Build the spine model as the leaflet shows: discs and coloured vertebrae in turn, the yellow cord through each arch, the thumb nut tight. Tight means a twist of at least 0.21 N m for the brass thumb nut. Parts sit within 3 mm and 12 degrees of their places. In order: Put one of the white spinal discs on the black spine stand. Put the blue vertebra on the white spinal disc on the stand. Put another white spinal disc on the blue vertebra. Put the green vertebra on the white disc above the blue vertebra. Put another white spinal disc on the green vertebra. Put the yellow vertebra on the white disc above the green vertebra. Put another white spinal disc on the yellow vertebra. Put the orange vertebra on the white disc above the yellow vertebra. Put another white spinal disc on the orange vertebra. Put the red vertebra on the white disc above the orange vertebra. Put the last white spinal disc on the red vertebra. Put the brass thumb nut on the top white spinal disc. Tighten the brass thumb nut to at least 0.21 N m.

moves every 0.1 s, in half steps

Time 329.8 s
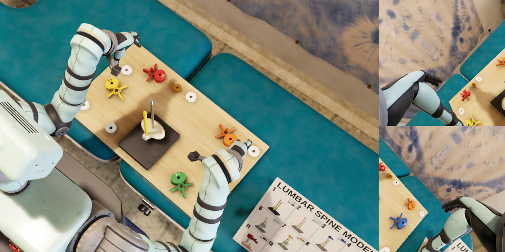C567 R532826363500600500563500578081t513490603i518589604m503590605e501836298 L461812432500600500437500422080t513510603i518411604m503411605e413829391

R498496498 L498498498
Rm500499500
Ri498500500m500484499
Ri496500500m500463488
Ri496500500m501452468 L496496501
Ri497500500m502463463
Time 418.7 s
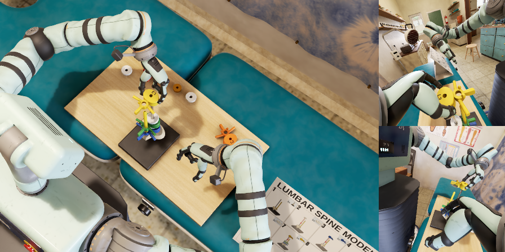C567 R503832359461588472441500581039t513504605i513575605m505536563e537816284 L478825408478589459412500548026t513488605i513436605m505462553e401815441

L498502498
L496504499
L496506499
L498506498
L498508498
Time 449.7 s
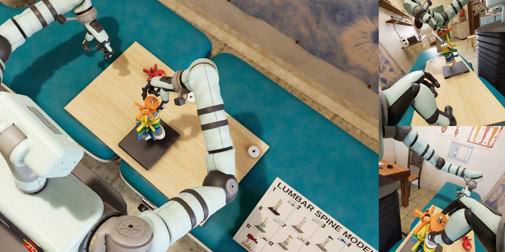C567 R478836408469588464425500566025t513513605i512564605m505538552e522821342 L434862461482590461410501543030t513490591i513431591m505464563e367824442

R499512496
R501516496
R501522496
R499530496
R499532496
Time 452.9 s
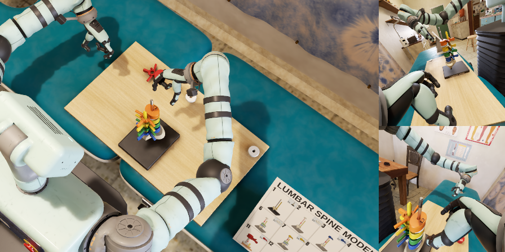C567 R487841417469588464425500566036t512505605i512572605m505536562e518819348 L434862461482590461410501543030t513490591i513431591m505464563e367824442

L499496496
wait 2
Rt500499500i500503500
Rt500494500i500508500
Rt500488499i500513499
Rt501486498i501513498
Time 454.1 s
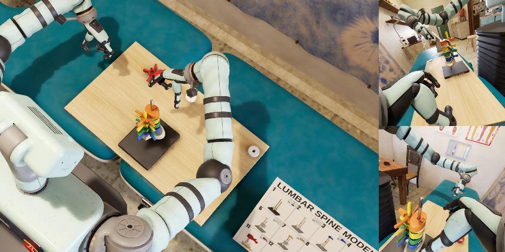C567 R487841417469588464425500566061t513489603i513590604m505536562e519819348 L434862461482590461410501543030t513490591i513431591m505464563e367824442

hold
R507500496502508500500t500507501i500497501
R518506496502518500500t500511499i500492502
R533512491500532500500t500514494i500489497e511526465
R544518485500546500500t500513488i500488492
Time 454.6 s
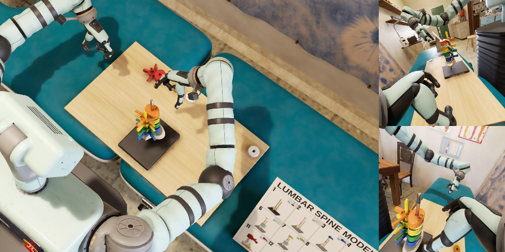C567 R490843417465588469435500576046t513500603i513581605m505536562e520822343 L434862461482590461410501543030t513490591i513431591m505464563e367824442

R555524477502558500500t500510488i500488486
R563530469502566498500t500505497i500494496
R567534460500568498500t500510498i501489498m500500498
R567536456502568500500t500501498i500499497m500501500e507544403
R566540454502568500500t500504499i501495497m500500499e496544407
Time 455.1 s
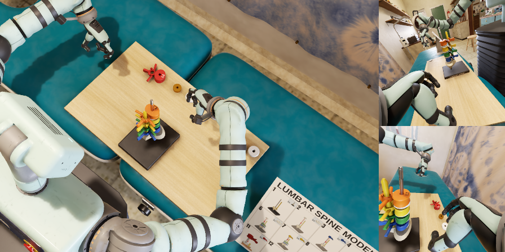C567 R507852409455589496491500600025t513513593i514565595m505536561e526834318 L434862461482590461410501543030t513490591i513431591m505464563e367824442

R568542454500568500500t501511497i502488494m500500498e489538413
R571546455500568498500t500498499i500503499m500500501e482536422
R571550457500568498500i499505498e474536434
R572554461500568498500i498509500
R573556467500568498500
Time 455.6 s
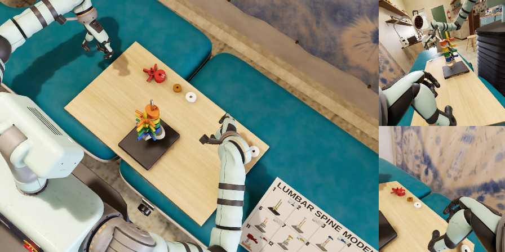C567 R528866399462589524554500584027t513512591i513567591m505537562e521844297 L434862460482590461410501543030t513490591i513431591m505464563e367824442

R575560475500570498500
R576564481498570498500
R575566489498568498500
R575566495497568496500
R567562501497562496500
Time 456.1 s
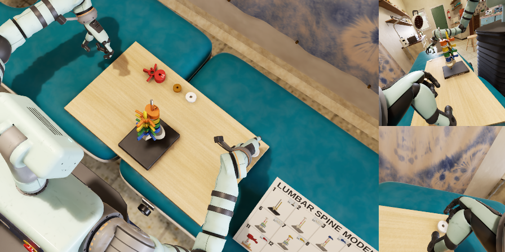C567 R550884395484590542594500535029t513511591i513568591m505537562e509854298 L434862461482590461410501543030t513490591i513431591m505464563e368824442

R556554505498552498500
R538540507498536498500
R522524506500522498500
R509510502500512498500
hold
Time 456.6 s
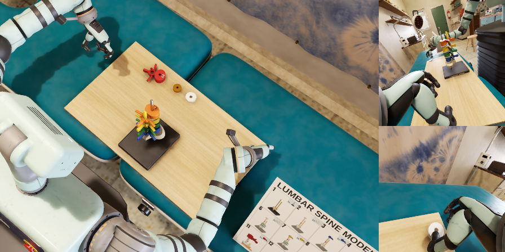C567 R560893396498590544600500505029t513511591i513568591m505537562e504856308 L434862461482590461410501543030t513490591i513431591m505464563e367824442

hold
hold
hold
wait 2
R500498500
hold
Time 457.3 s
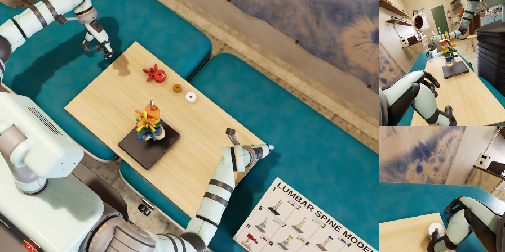C567 R560894396498590543600500505029t513511591i513568591m505537562e504856309 L434862461482590461410501543030t513490591i513431591m505464563e367824442

hold
R498496498
hold
R500498498
R498510498
R496522501
R496528501
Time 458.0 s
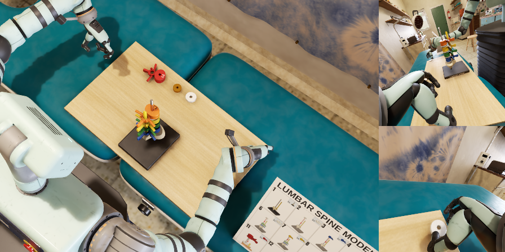C567 R560897396498590543600500505029t513511591i513568591m505537562e503856309 L434862461482590461410501543030t513490591i513431591m505464563e367824442

R498526498t500501499i500499500
R499520496
R500514498
R500512498
R500510498
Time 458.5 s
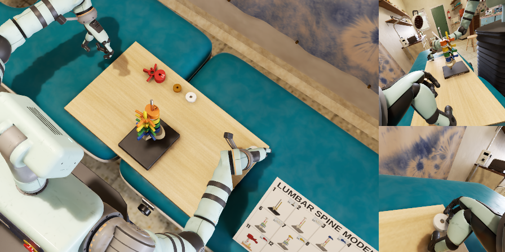C567 R560903397498590544600499505028t513512590i513567591m505537562e503857310 L434862461482590461410501543030t513490591i513431591m505464563e367824442

R500506498
hold
Rt500504500i500495500
hold
hold
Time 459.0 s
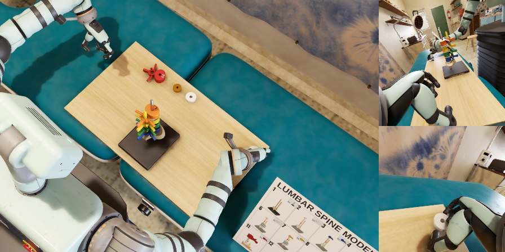C567 R559903396498590544600499505025t514513590i513565591m505537562e503857310 L434862461482590461410501543030t513490591i513431591m505464563e368824442

Rt500504500i501495500
Ri501495500
hold
Rt499504500i499500500
Rt499500500i500499500
Rt499500500m500500499
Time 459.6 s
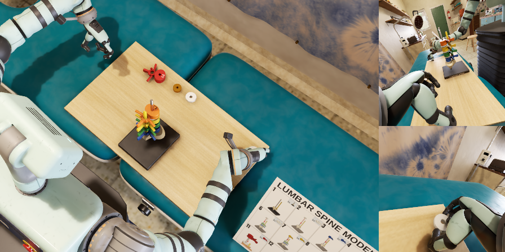C567 R559903397498590543600499505022t514515590i514562591m505537562e502857310 L434862461482590461410501543030t513490591i513431591m505464563e368824442

Rt499501500i500498500m500500497
hold
Ri500498500
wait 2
R500500498
R500496498
R502490498
R499480496
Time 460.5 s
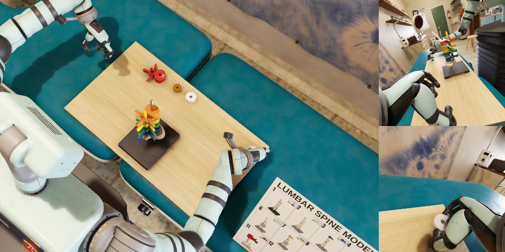C567 R560902397498590543600500505021t514515590i514561591m505537559e502857310 L434862461482590461410501543030t513490591i513431591m505464563e368824442

R493466497500496500500m500500499
R486454501500490500500
R472440504500476500500e518494478
R455432507500464500500e525490471
R441428510500452500500e530484467
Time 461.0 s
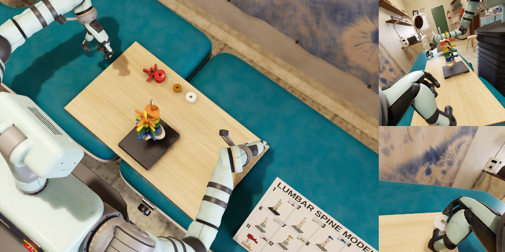C567 R553889398492590542598499521021t514515590i514561591m505537558e505856305 L434862461482590461410501543030t513490591i513431591m505464563e367824442

R433426509500442502500
R431424510500438502500
R431422510500438502500
R431418510500436502500
R433416511500436502500
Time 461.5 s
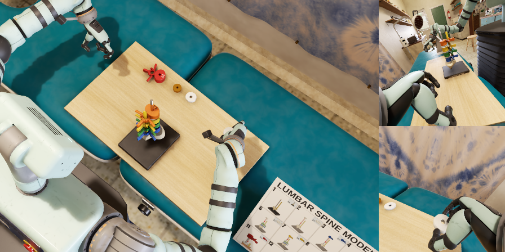C567 R534869400471590531571499570021t514515590i514561591m505537558e516848299 L434862461482590461410501543030t513490591i513431591m505464563e367824442

R435416509498436502500
R433416509498436502500
R433416509500434502500
R431416510500434502500
R428418508500434502500e525452562
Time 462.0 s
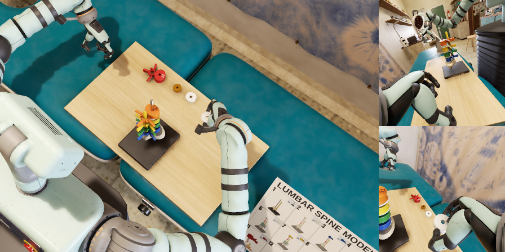C567 R515847403459591508519500598021t514515590i514561591m505537558e528834307 L434862461482590461410501543030t513490591i513431591m505464563e367824442

R426422509498432502500e516454570
R420430510498432502500
R417436513500434502500
R411446514500434502500
R407458513498436502500
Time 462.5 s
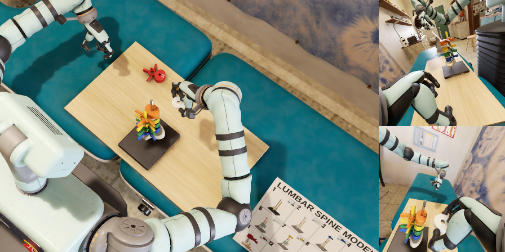C567 R493830405462591482457500590021t514515590i514561591m505537558e530822328 L434862461482590461410501543030t513490591i513431591m505464563e367824442

R415476511498444502500
R428492508500456500500e466490564
R452502506500472500500
R476510501500486502500
R491512498
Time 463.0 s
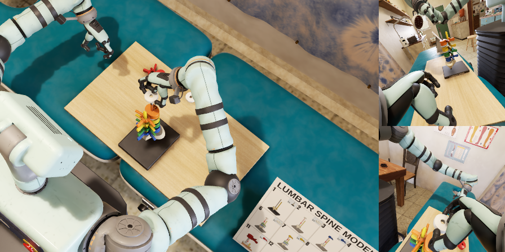C567 R477828407470590468428501569021t514515590i514561591m505537558e523819342 L434862461482590461410501543030t513490591i513431591m505464563e367824442

R499508496502500500500
hold
R500498498500500500500
hold
hold
